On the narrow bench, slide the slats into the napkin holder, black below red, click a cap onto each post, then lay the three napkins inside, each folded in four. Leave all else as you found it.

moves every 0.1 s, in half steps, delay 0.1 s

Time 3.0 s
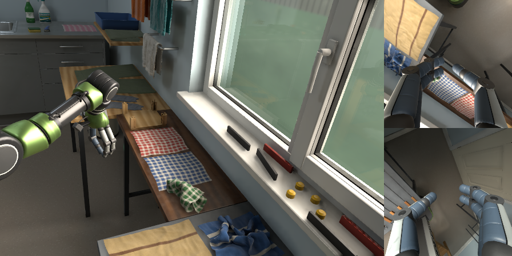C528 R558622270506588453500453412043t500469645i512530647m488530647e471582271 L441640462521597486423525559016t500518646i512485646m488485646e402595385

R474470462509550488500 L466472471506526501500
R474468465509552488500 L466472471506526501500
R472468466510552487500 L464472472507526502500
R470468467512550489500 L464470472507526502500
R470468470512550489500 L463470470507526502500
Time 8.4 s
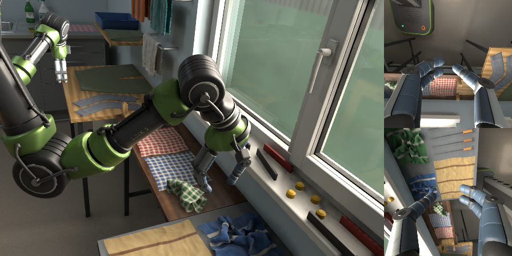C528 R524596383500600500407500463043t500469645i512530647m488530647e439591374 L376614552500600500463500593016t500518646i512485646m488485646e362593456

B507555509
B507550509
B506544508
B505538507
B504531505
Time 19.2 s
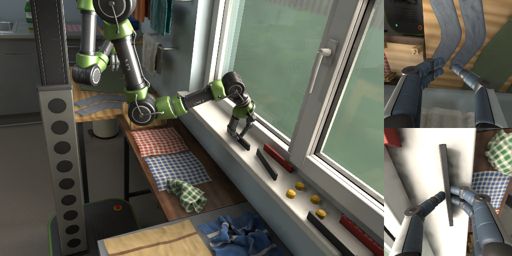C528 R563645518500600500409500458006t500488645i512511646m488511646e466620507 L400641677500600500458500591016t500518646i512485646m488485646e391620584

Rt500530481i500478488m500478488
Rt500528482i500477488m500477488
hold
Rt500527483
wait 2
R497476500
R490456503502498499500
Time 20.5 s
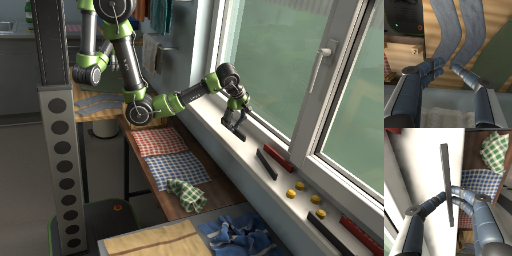C528 R555637521501600500414501450003t500491644i512511646m488511646e462621507 L401641677500600500458500591016t500518646i512485646m488485646e391620584

R364498555501458502500
R367502560501458502500
R369506566500458500500
R375508574500456500500
R380512580501456502500
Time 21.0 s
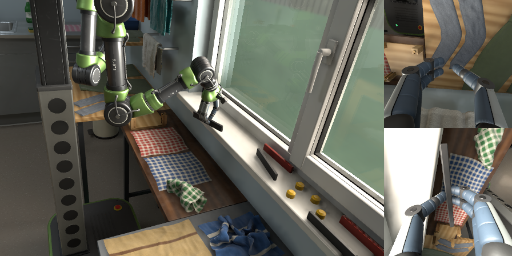C528 R529637532501600500431501428003t500491644i512511646m488511646e442623506 L400641677500600500458500591016t500518646i512485646m488485646e391621584

R387516590501458502500
R395522597501458502500
R404526605501460502500t500527484
R410528610501460502500
R417530615501460502500
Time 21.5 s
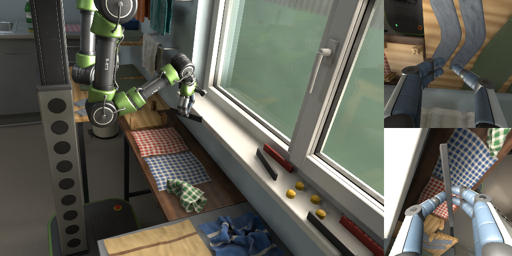C528 R507640550501600500455500411003t500491644i512511646m488511646e429622499 L400641677500600500458500591016t500518646i512485646m488485646e391621584

R419532619501460502500
R422532619503462500500
R422532619503462500500
R420532620503462500500
R420534620501462502500
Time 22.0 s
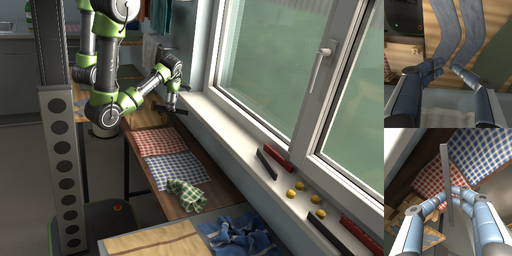C528 R491646572500600500480500402003t500491644i512511646m488511646e433622496 L400641677500600500458500591016t500518646i512485646m488485646e391621584

R420532620501462502500
R420532620501462502500
R420532620503462500500
R420532620503462500500
R421532622503464500500
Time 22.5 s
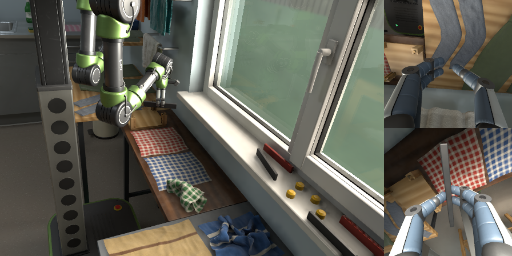C528 R475653596500600500506500400003t500491644i512511646m488511646e442623503 L400641677500600500458500591016t500518646i512485646m488485646e391620584

R424532622501466502500
R425532624501468502500
R428532624501472502500t500526485
R431532625503476500500
R435532627503482500500
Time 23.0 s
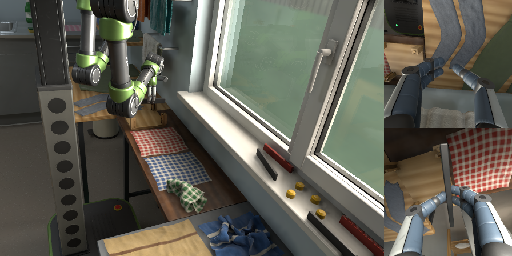C528 R460660619500600500529499404003t500491644i512511646m488511646e446622520 L400641677500600500458500591016t500518646i512485646m488485646e391620584

R438532627503486500500
R439530626502488499500
R443528621502490499500
R449526611503492500500
R459522591501494502500
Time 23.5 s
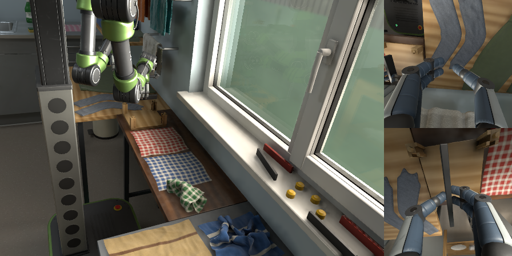C528 R447666644501600500539499408003t500491644i512511646m488511646e446616542 L400641677500600500458500591016t500518646i512485646m488485646e391620584

R469516568501496502500
R481508542
R490502520i500476487m500476487
hold
hold
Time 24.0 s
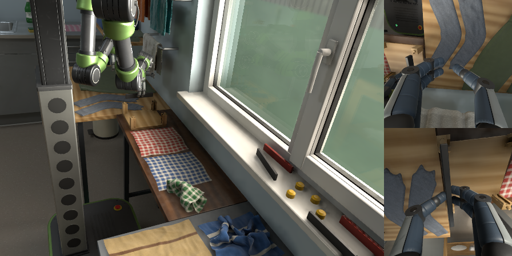C528 R441670657500600500542500409003t500491644i512511646m488511646e445610555 L400641677500600500458500591016t500518646i512485646m488485646e391620584

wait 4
R500498497
hold
hold
R502506496499500498500
R503514498495500496500
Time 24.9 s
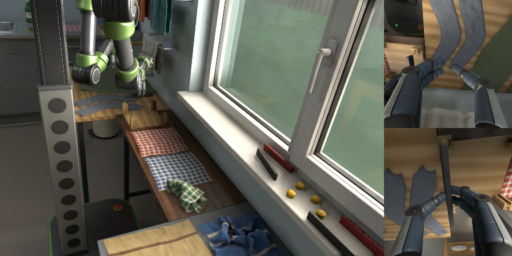C528 R441670658500600500542500409003t500491644i512511646m488511646e445609555 L400641677500600500458500591016t500518646i512485646m488485646e391620584

R503524498492500496500
R503528500489500496500
R502526499489500496500
R502522499491500494500
hold
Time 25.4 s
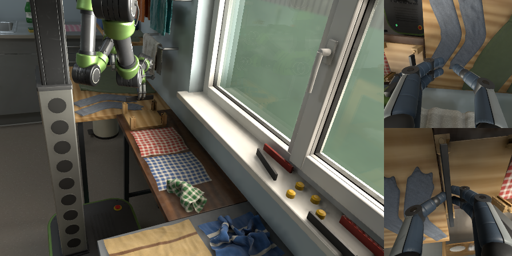C528 R442675658503600494542493409003t500491644i512511646m488511646e445607559 L400641677500600500458500591016t500518646i512485646m488485646e391620584

hold
hold
hold
R500500497t500525486
R498502497500500503500
R498506497
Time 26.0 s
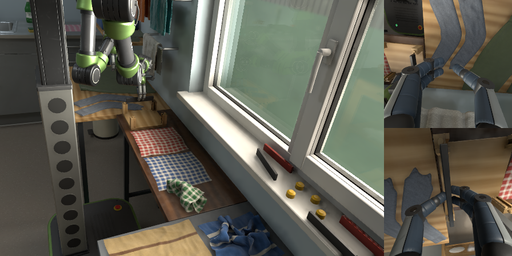C528 R442676658504600492541491409003t500490644i512511646m488511646e445606560 L400641677500600500458500591016t500518646i512485646m488485646e391620584

R496508498
R498510497501500502500
R499510498
R499512498
R499514498
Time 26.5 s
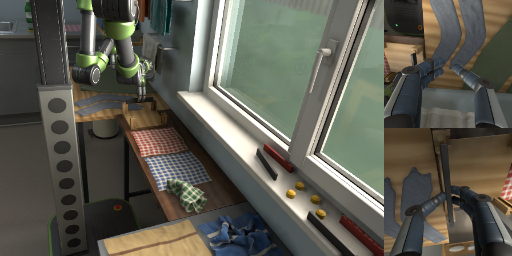C528 R442678657502600492542492409003t500490644i512511646m488511646e445606560 L400641677500600500458500591016t500518646i512485646m488485646e391620584

R498514497
R498514497
R499514498
R500514497
R500514497
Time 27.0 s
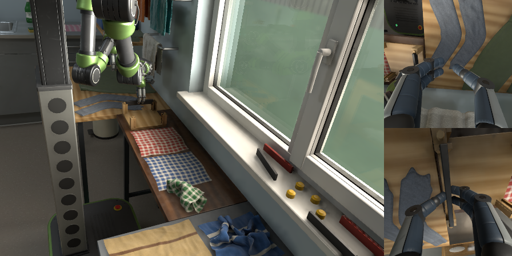C528 R442681657502600492542492409003t500490644i512511646m488511646e445605561 L400641677500600500458500591016t500518646i512485646m488485646e391620584

R500514497
R499514498
R499514498
R498514497
R498514497
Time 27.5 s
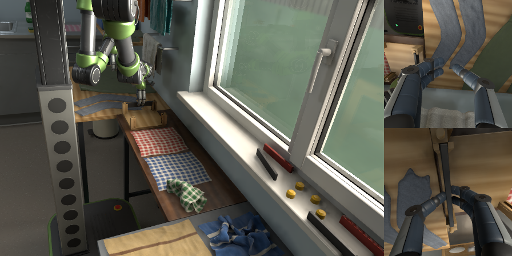C528 R442684657502600492542492409003t500490644i512511646m488511646e445605562 L400641677500600500458500591016t500518646i512485646m488485646e391620584

R498514497
R500514497
R500514497
R500514497
R499514498
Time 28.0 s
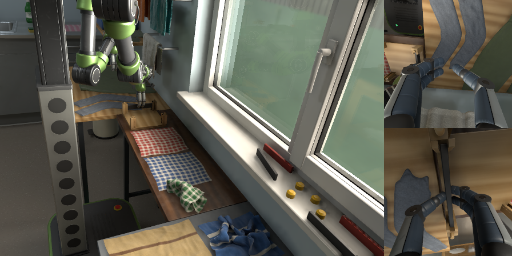C528 R442687657502600492542492409003t500490644i512511646m488511646e445604563 L400641677500600500458500591016t500518646i512485646m488485646e391620584

R499512498
R499514498
R499514498
R499514496
R498514497
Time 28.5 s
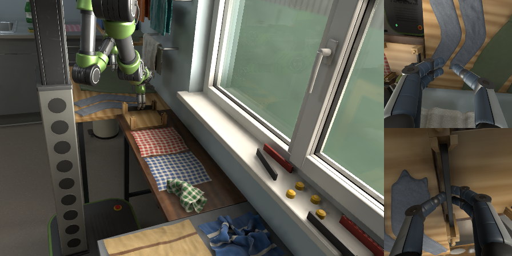C528 R442690657502600492542492409003t500490644i512511646m488511646e445603565 L400641677500600500458500591016t500518646i512485646m488485646e391620584

R499514498
R499514498
R500512497
R500498497
hold
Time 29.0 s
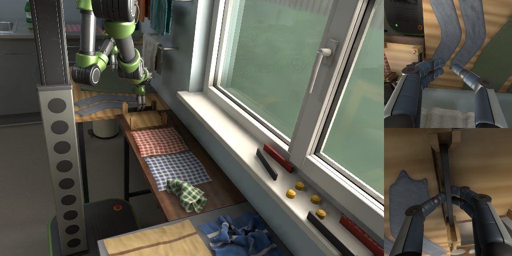C528 R442692658502600493541492409003t500490644i512511645m488511645e445601566 L400641677500600500458500591016t500518646i512485646m488485646e391620584

hold
hold
hold
hold
Rt500518491i500482491m500482491
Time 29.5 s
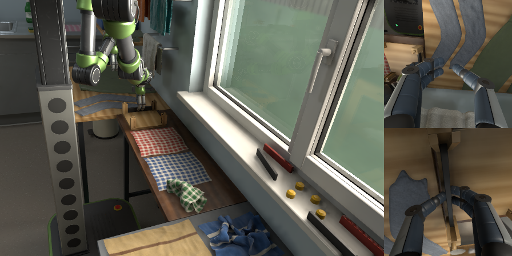C528 R442692658502600492542492409003t500490644i512511645m488511645e445602566 L400641677500600500458500591016t500518646i512485646m488485646e391621584

Rt500505498i500495498m500495498
Rt500499500i500501500m500501500
Rt500498500i500502500m500502500
Rt500497500i500503500m500503500
Rt500496500i500504500m500504500
Rt500486500i500513500m500513500
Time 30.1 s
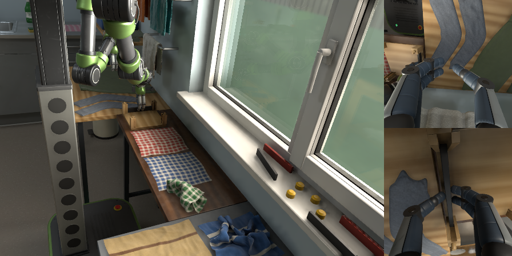C528 R442692658502600492542492409010t500487645i512514646m488514646e445602566 L400641677500600500458500591016t500518646i512485646m488485646e391620584

Rt500487501i500511501m500511501
hold
hold
Ri500502500m500502500
hold
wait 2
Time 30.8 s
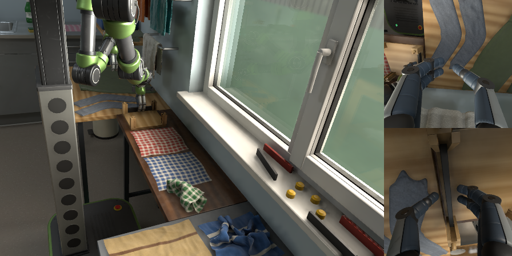C528 R442692658502600492542492409035t500473646i512526646m488526647e445602566 L400641677500600500458500591016t500518646i512485646m488485646e391620584

R498476497503500500500
R499450496
R499412496507500502500
R501384492510500503500
R507368480510504503500
R518370461510508503500
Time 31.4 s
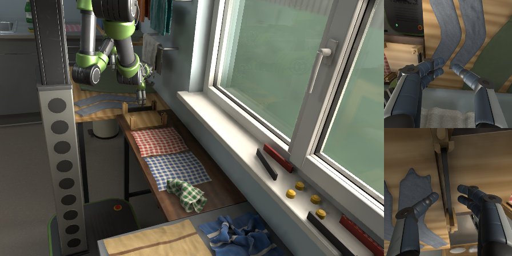C528 R442681658501600496542495409036t500473646i512526646m488526647e445607559 L400641677500600500458500591016t500518646i512485646m488485646e391620584

R535394431507516502500
R551422404503524500500
R562446383500530500500
R565458373500532500500
R567464369500532500500
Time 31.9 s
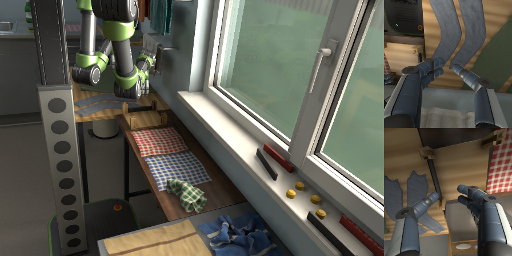C528 R449662645500600500532500405036t500473646i512526646m488526647e446616543 L400641677500600500458500591016t500518646i512485646m488485646e391620584

R567464369498532501500
R567466369497532500500
R568466371497534500500
R568466371499534498500
R569466373499534498500
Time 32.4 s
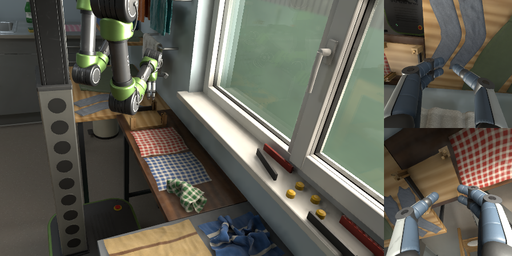C528 R462655621500600501510501401036t500473646i512526646m488526647e446622521 L400641677500600500458500591016t500518646i512485646m488485646e391621584

R571468371499534498500
R574470372497534500500
R575472373498534501500
R576472375498534501500
R577474377499534498500
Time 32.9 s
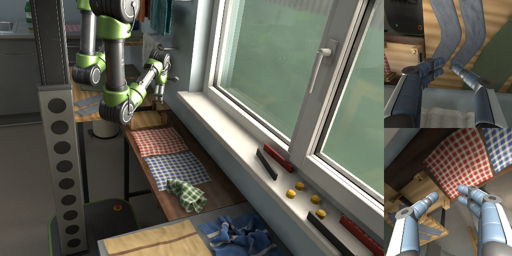C528 R477648596500600501487500401036t500473646i512526646m488526647e442623504 L400641677500600500458500591016t500518646i512485646m488485646e391621584

R579474378499534498500
R581476379499534498500
R581478379499534498500
R584480379499536498500
R585480381497536500500
